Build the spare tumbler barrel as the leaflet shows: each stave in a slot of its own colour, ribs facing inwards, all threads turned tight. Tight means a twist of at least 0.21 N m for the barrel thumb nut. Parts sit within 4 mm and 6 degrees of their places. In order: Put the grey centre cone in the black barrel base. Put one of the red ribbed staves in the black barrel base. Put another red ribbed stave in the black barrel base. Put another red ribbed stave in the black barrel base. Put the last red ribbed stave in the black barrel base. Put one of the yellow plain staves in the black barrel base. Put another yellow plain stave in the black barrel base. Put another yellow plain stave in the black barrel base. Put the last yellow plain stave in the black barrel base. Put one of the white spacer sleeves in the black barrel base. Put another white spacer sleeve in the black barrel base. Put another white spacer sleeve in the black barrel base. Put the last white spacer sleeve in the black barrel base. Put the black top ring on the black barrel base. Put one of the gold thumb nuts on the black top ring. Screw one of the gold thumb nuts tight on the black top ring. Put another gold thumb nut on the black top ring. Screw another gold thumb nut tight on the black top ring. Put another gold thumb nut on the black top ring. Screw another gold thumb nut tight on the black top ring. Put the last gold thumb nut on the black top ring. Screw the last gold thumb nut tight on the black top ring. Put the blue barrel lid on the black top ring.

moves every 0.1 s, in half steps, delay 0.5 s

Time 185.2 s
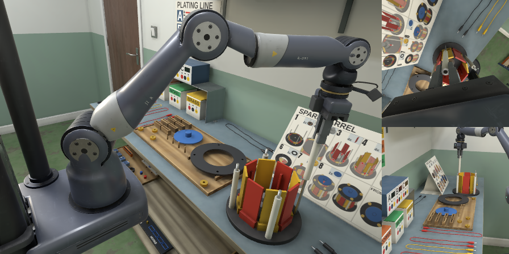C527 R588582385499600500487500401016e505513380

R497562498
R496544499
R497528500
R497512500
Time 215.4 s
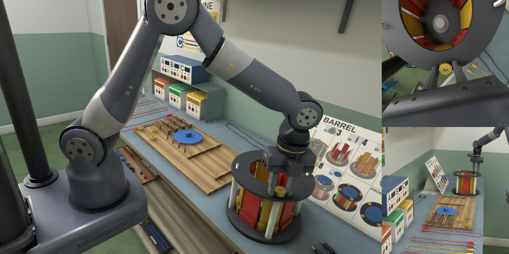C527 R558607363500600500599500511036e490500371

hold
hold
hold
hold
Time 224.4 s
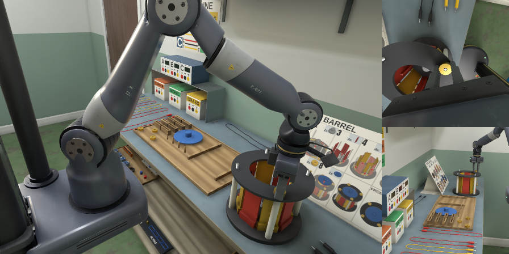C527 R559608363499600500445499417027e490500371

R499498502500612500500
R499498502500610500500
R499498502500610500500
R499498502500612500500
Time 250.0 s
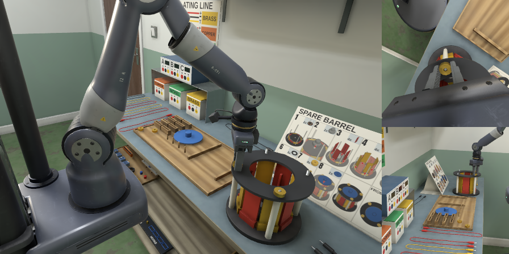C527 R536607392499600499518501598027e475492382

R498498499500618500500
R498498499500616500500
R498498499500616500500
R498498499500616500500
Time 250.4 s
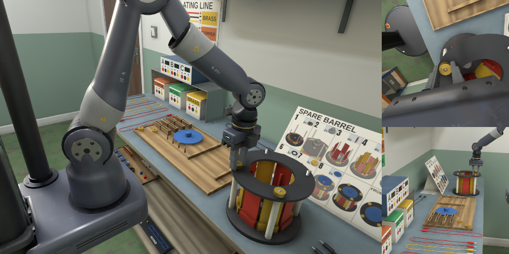C527 R536607393499600499587501550027e475492382

R498500499501616498500
R498500499500616500500
R498500499500616500500
R497500500500616500500
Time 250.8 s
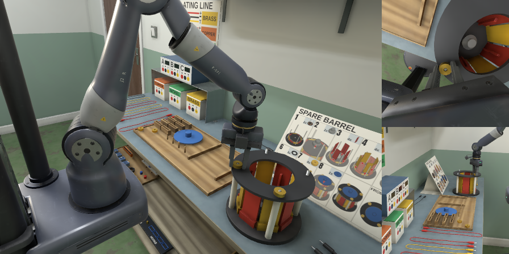C527 R537607393499600499594500466027e475492382

R497500500500616500500
R497500500500616500500
R497500500500616500500
R497500500500616500500
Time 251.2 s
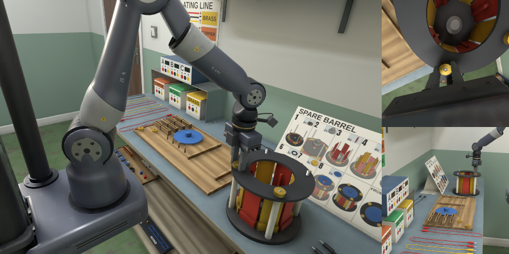C527 R537607392500600500535500406027e475492382

R497500500500614500500
R497500500500614500500
R499498502500616500500
R499498502500616500500
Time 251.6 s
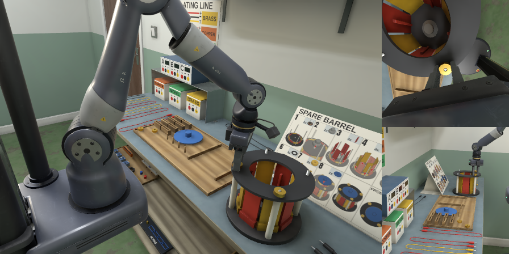C527 R537607392500600499450499413027e475492382

R499498502500616500500
R499498502500616500500
R499500502500610500500
R499500502500588500500
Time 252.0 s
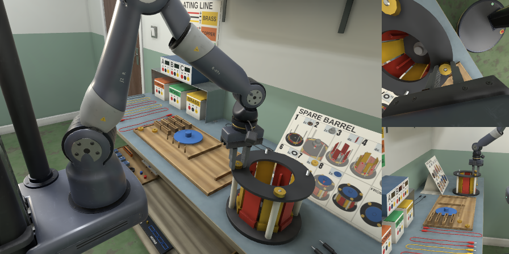C527 R537607392499600499402499481027e475492382

R500500500500560500510
R500498500500530500509
hold
hold
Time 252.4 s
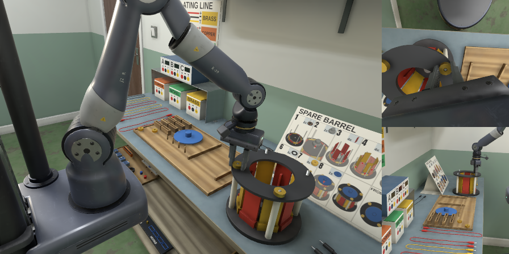C527 R536607392499600500423500563027e475492382

R500500500500492500500
R500500500500454500500
R498500499500412500500
R498500499501392498500
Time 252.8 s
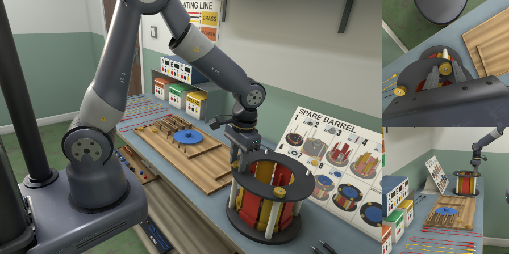C527 R536607392499600500460500592036e475492382

R498500499501390498500
R500498500500390500500
R500498500500390500500
R500500500500388500500
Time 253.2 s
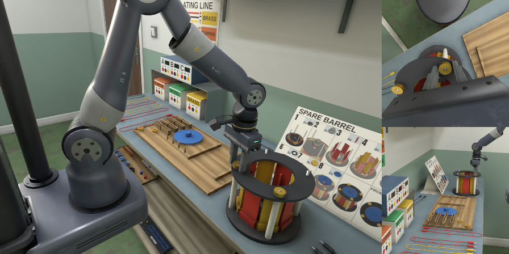C527 R537607392499600500448500585036e475492382

R498500499500390500500
R498498499500388500500
R498498499500390500500
R500500500500390500500
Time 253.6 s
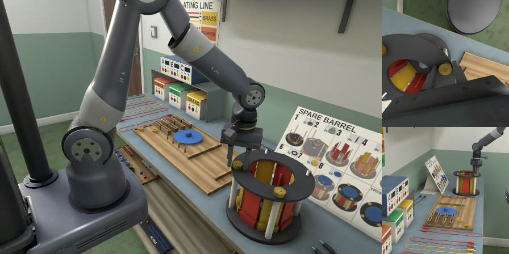C527 R536607392500600500402500521036e475492382

R500500500500390500500
R500500500500388500500
R498498499500390500500
R498498499500390500500
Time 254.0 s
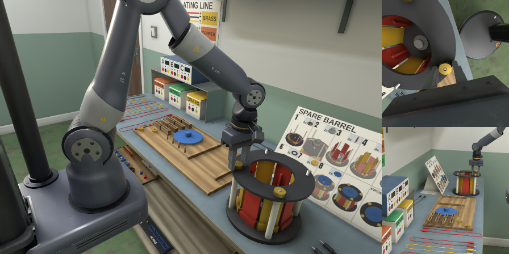C527 R536607392499600500419499441036e475492382

R498500499500390500500
R500500500500390500500
R500500500500390500500
R498500499500390500500
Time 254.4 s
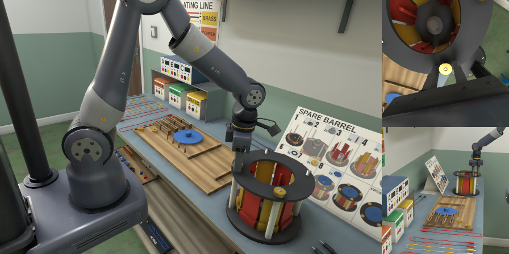C527 R537607393499600500489500401036e475492382

R498500499500390500500
R498498499500390500500
R500498500500388500500
R500498500501388498500
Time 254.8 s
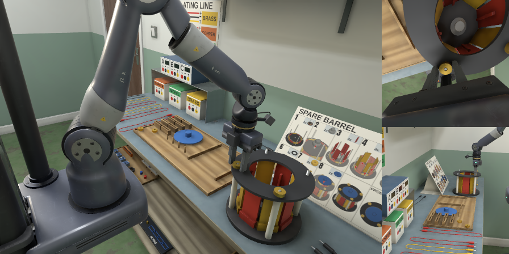C527 R536607393499600500566500425036e475492382

R498500499501390498500
R500500497500390500500
R501500498498394499500
R500500500500416500500
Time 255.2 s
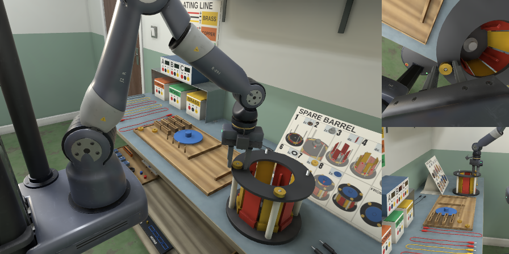C527 R536607392499600500600501497036e475492382

R497498500500444500464
R498498499500472500500
hold
R500500500
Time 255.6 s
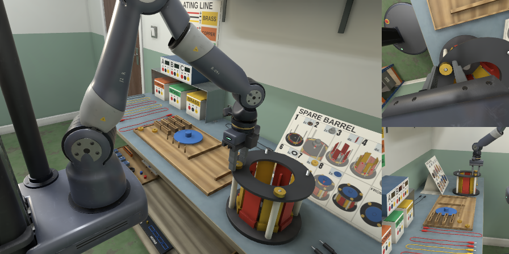C527 R536607392499600500569501572036e475492382

hold
hold
R500500500500546500500
R500500500500592500500
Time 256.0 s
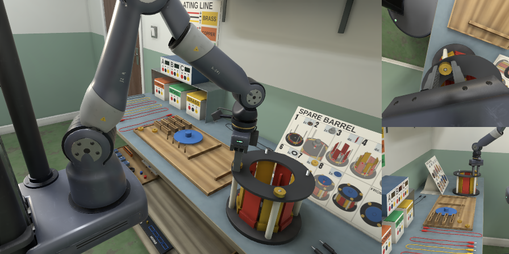C527 R536607392499600499530501595027e475492382

R500500500500612500500
R500500500500612500500
R498500499500610500500
R498500499500610500500
R498500499500610500500
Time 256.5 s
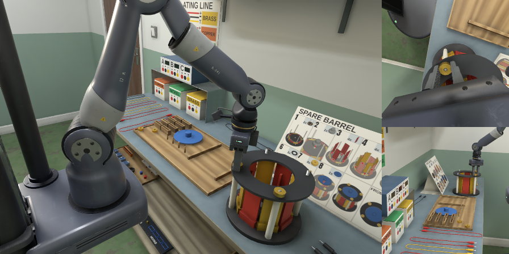C527 R536607392499600500542501591027e475492382

R498500499500612500500
R498500499500612500500
R498500499500610500500
R498500499500610500500
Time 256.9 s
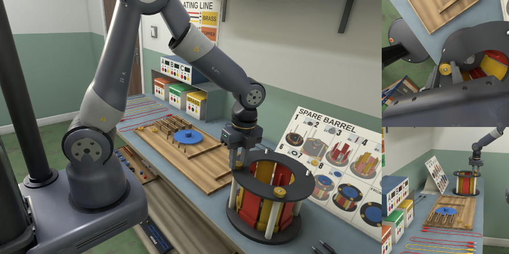C527 R536607393499600500596501529027e475492382

R498500499500610500500
R498500499500610500500
R497500500500610500500
R497500500500610500500
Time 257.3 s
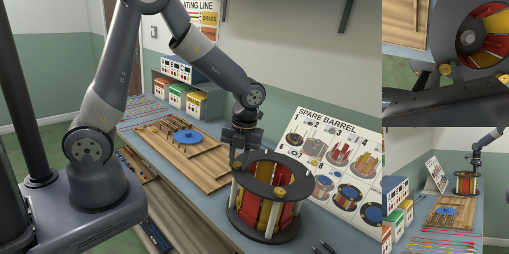C527 R537607393499600500586500449027e475492382

R497500500500612500500
R497500500500612500500
R497500500500612500500
R497500500500610500500
